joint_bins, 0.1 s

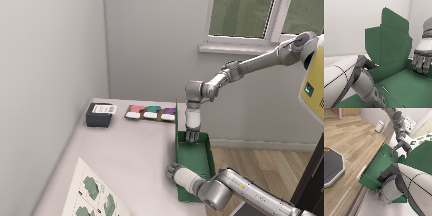R joints 38 41 -51 110 66 -73 -25, 539 -121 834, -1 -18 -98, 6 98 -18, 4, tips 18 46 131, 23 66 134, 6 67 133, -11 68 131. L joints 21 42 -43 101 72 -20 14, 601 108 826, 0 -72 -69, -90 31 -31, 61, tips 13 -15 129, 25 -92 136, 6 -92 135, -11 -92 131. Torso joints 774. Base. Camera 722 858 1598, -2 -85 -53, -100 -1 6

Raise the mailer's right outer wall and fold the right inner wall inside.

128 129 128 128 128 128 128 0 128 128 128 128 128 128 128 128 128 128 128 128 128 128 128 128 128 128 128 184 128 128 128 128 128 128 128 128 128 128 128 128 128 128 128 128
